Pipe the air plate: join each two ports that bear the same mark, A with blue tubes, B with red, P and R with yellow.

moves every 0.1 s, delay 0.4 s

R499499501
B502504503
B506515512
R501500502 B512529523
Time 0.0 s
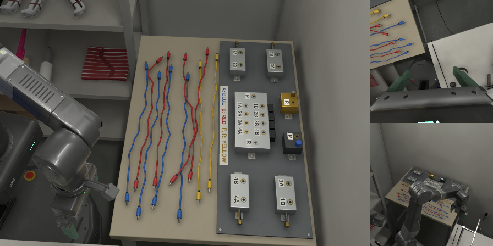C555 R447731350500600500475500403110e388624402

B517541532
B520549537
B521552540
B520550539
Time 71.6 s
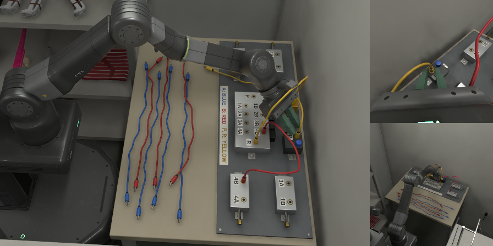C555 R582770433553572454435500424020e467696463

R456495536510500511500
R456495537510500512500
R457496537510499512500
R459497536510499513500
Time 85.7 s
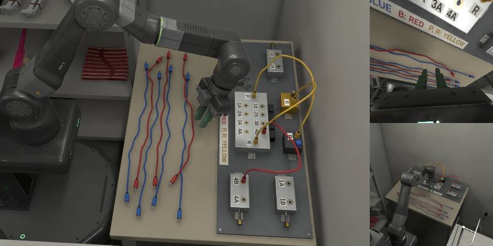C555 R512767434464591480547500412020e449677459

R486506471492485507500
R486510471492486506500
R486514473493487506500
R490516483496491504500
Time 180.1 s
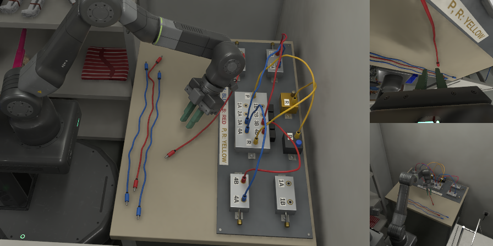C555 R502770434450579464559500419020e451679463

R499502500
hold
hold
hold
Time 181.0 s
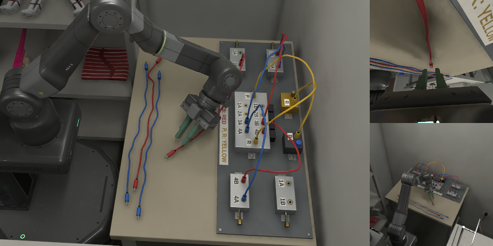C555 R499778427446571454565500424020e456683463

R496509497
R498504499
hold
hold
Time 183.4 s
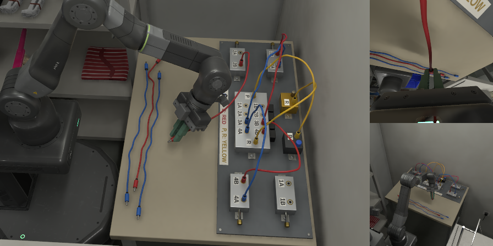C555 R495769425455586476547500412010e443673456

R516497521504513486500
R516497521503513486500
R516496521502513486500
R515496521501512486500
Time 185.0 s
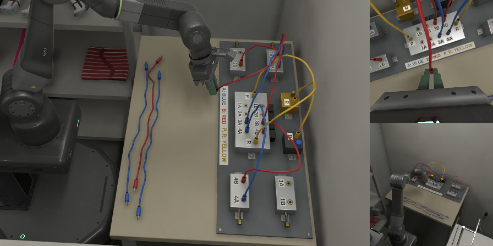C555 R525762461530595490471499404010e426663466

R541502480493509487500
R543504472493506488500
R539512471494504490500
R531519475495503492500
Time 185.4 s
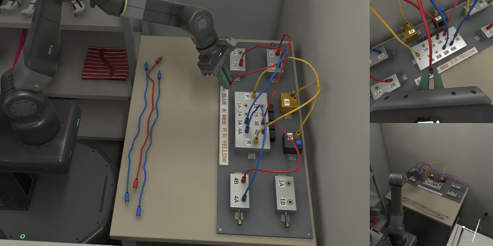C555 R537761466545586475453499412010e431666472

R519519483497502495500
R509515491
R503507496
R500502498
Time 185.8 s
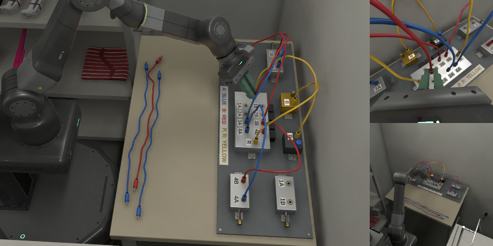C555 R555764456555574462444500417010e445675471

hold
hold
hold
R499503499499500500500
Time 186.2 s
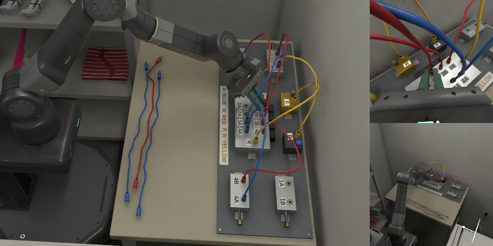C555 R561771452558571459442500418010e451680470

R499506499
R499506499
R499505500
R499505500
R499506499
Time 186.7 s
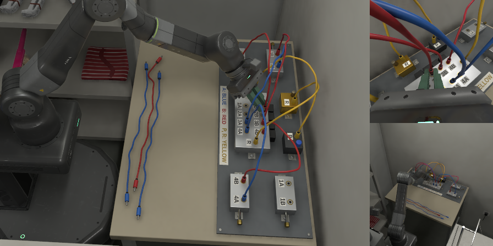C555 R561771452558570459442500418010e452680470

R499506499
hold
hold
R499509499501500501500
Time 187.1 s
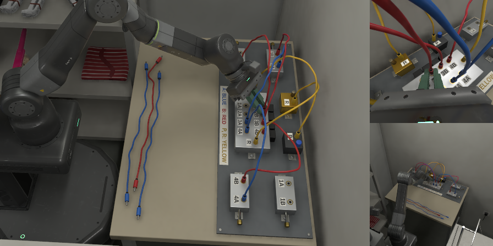C555 R561774452558570459442500418010e453681470

R499514500502500502500
R498517500502500503500
R498518500502500504500
R498519500
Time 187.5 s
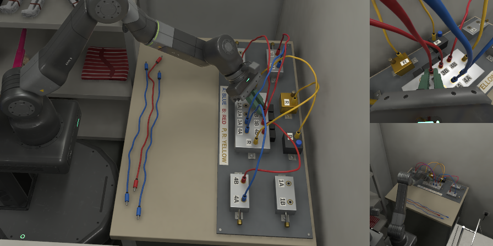C555 R561775452558570459442500418010e453681470

R498521500503500505500
hold
hold
R499510499501500503500
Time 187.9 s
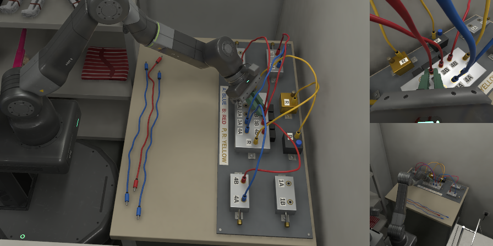C555 R561776452558570459442500418010e454682470

R499500499500500501500
R499498499
hold
hold
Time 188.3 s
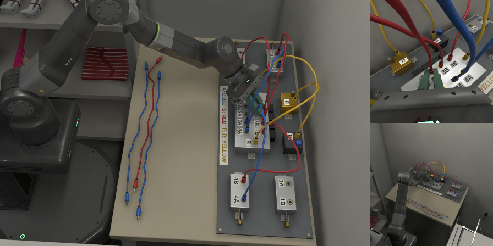C555 R561776452558570459442500418010e454683470

hold
R499499500
R499501500499500499510
hold
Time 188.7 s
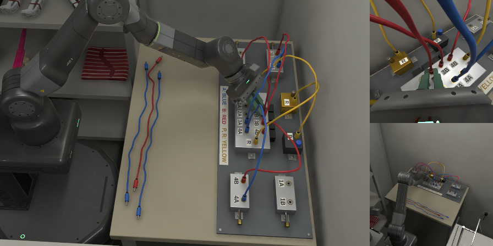C555 R561776452558571459442500418010e454682470

R499501500500500500500
hold
R498499500
R496493502500500501500
R492485505501500502500
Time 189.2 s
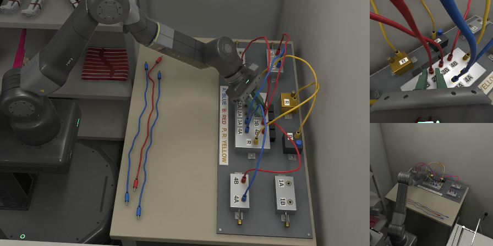C555 R561776452558570459442500418020e454682470

R483477511503501504500
R475472516505503506500
R466476523507504509500
R460484527508504511500
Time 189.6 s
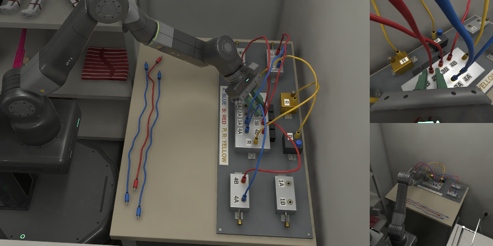C555 R560775452558571459442499418020e453681470

R461491526509506512500
R464495523510508512500
R469497518511509512500
R472498514511509512500
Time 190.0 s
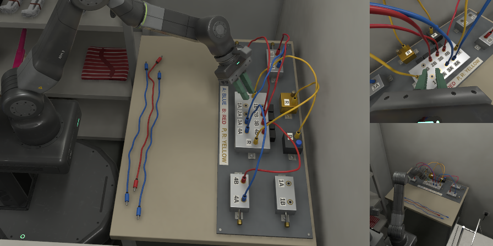C555 R548765461548580463439500421020e443674473

R474501511511509512500
R475502510511510511500
R477501509512511510500
R477501508512510509500
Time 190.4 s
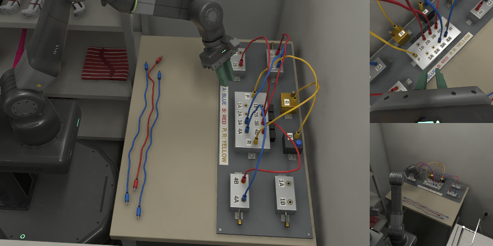C555 R533762470529591472430500428020e435669475

R477502507512510509500
R476503506513510509500
R476504506513510508500
R476504506513510507500
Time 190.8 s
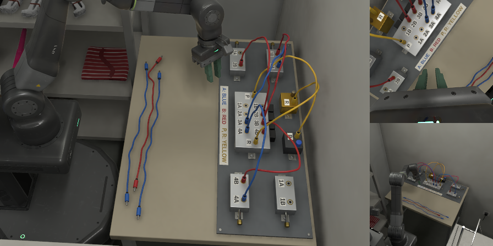C555 R523763475511598486420500439020e433668474

R476504507513509507500
R477503506514509506500
R477503506514510506500
R476503506514510505500
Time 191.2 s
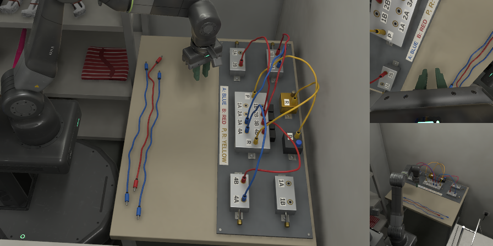C555 R513765478497600504412500452020e431666470

R476504507514510505500
R476504507514510504500
R477504507515509504500
R476504506515509503500
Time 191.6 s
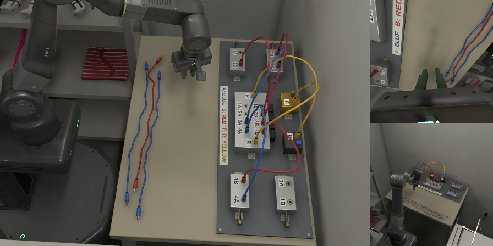C555 R502767481490596526406500466020e428664466

R476505506515510502500
R477506506515510502500
R478510506514509502500
R479514506512508501500
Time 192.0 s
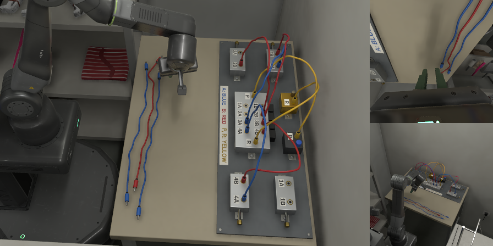C555 R492769484490587548402500480020e424662462

R486516504508505501500
R494514501503502500500
R498509500
R499502500500500500500
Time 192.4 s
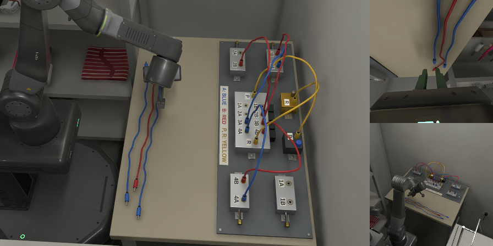C555 R482773487497574567400500495020e421660458

hold
hold
hold
R499505511500499500500
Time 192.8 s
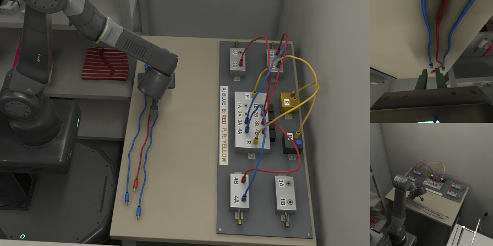C555 R480778488499571571400500498020e424662456

R499510521
R499513521
R499514515
R499512509
R499509504
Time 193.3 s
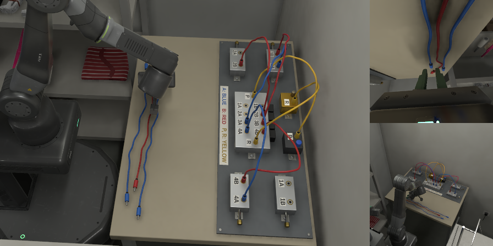C555 R480779491498571571400500497020e425662457

hold
R499501500
R499500500500500499480
hold
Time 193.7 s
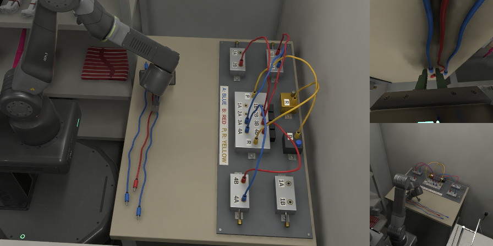C555 R480785497498571571400500497020e430664460

hold
hold
hold
hold
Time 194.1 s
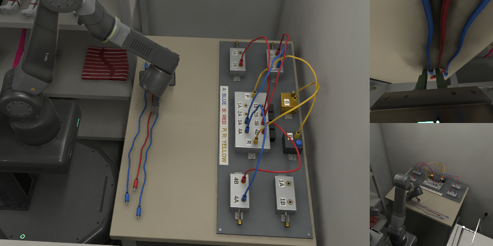C555 R480786497498571571400500497020e431665461

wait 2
R499492500500499500500
R499484500498498500500
R500476500493495500500
R502472499489492499500
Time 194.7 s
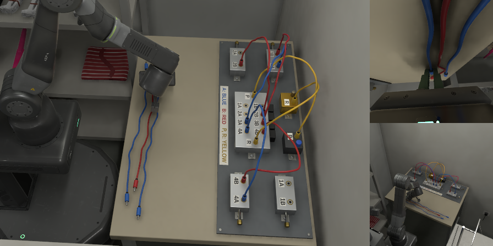C555 R480786497498571571400500497010e431665461

R506472496486490498500
R509475492486490498500
R514480489486490498500
R517485487485489497500
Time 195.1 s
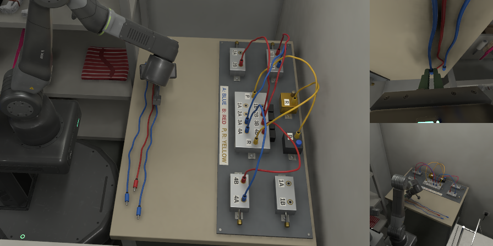C555 R480778497494576565400500492010e425662462

R520489486485489496500
R521492485486489495500
R521495484487490495500
R521496484487490494500
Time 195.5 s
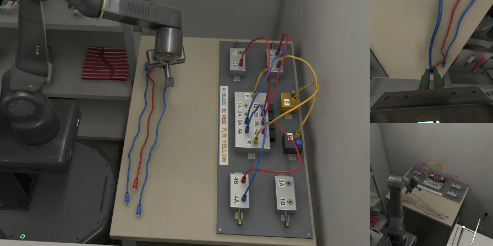C555 R485768493489588546403500476009e418659464

R522496484486489493500
R522497484486489493500
R521497484487489493500
R521496484488489492500
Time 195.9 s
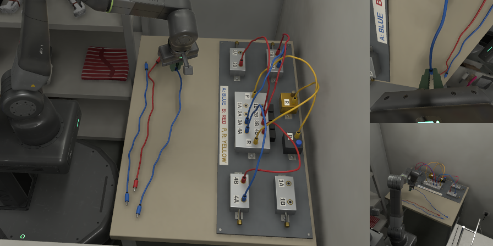C555 R495765486489596524408500460009e421661467

R521496484488490491500
R521496484488490491500
R521496484488489490500
R521496484489489490500
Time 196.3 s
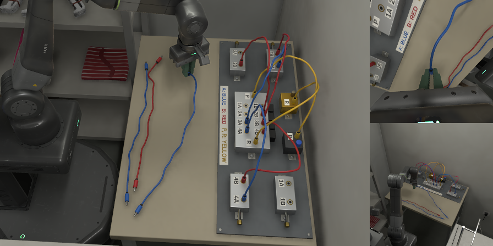C555 R505764479498600503416500445009e424662469

R521496483489489489500
R522497483489490489500
R521497484490490489500
R522497484491489488500
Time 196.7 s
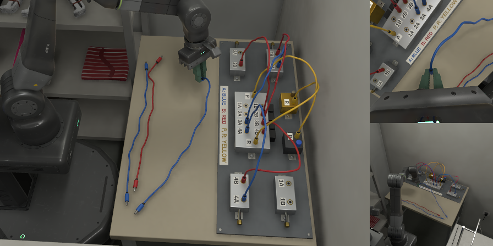C555 R515762472513598486426500432009e426663471

R522497484491489487500
R524498483491490487500
R528500482492490487500
R532503482493490487500
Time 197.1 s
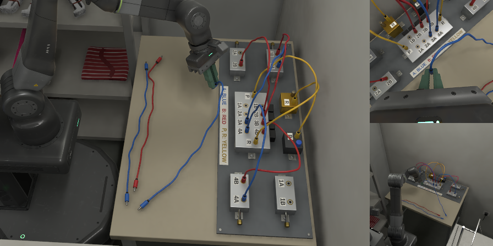C555 R525761465531591474438499421009e427664471

R531512483494493488500
R528521485495495490500
R519521490497497494500
R510515494
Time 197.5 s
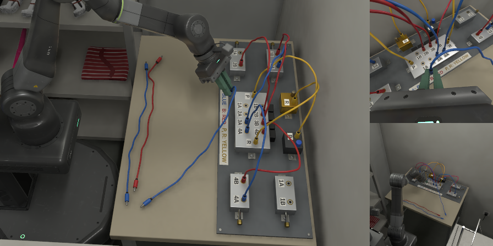C555 R537761458553580470451499413009e429665469

R503507497
R500502499500500499500
hold
hold
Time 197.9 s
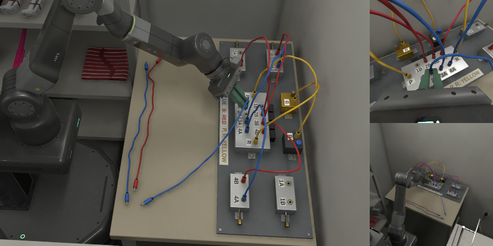C555 R548769452563571469457499410009e440670466

hold
hold
R499502500500500501500
R499505500499500501500
